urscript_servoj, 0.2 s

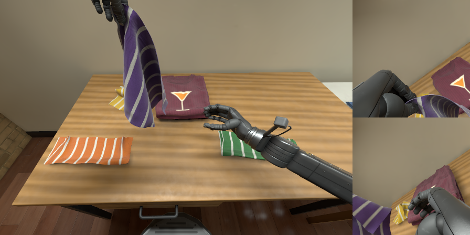R joints 22 64 -41 128 5 -8 139, 441 -109 1000, 14 98 -12, 99 -14 0, 53, tips 15 13 124, 21 81 125, 4 81 126, -13 81 122, -27 82 109. L joints 116 30 -60 101 72 -110 63, 480 114 1283, 15 0 -99, -99 -1 -15, 0, tips 14 -42 125, 23 -51 126, 3 -47 125, -12 -47 122, -28 -49 110. Torso joints 286. Base. Head 0 46. Camera 120 -1 1374, 65 0 -76, 0 -100 0
servoj([0.3761, 1.1177, -0.7227, 2.2317, 0.0922, -0.1459, 2.4177]) # right
rq_move(115) # right
set_thumb([0.015, 0.013, 0.124]) # right
set_index([0.021, 0.081, 0.125]) # right
set_middle([0.004, 0.081, 0.126]) # right
set_ring([-0.013, 0.081, 0.122]) # right
set_little([-0.027, 0.082, 0.109]) # right
servoj([2.0235, 0.5291, -1.0549, 1.7646, 1.2609, -1.9226, 1.0938]) # left
rq_move(255) # left
set_thumb([0.014, -0.042, 0.125]) # left
set_index([0.023, -0.051, 0.126]) # left
set_middle([0.003, -0.047, 0.125]) # left
set_ring([-0.012, -0.047, 0.122]) # left
set_little([-0.028, -0.049, 0.110]) # left
set_torso([0.286])
set_base([0.000, 0.000, 0.0000])
set_head([-0.0002, 0.7994])

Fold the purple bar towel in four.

servoj([0.3660, 1.0815, -0.7174, 2.2611, -0.0030, -0.2350, 2.4735]) # right
rq_move(117) # right
set_ring([-0.012, 0.082, 0.122]) # right
set_little([-0.028, 0.082, 0.109]) # right
servoj([2.0547, 0.5195, -1.1045, 1.7635, 1.2663, -1.9282, 1.1538]) # left
rq_move(254) # left
set_thumb([0.018, -0.072, 0.110]) # left
set_index([0.019, -0.033, 0.118]) # left
set_middle([0.005, -0.039, 0.121]) # left
set_base([0.000, 0.000, -0.0001])
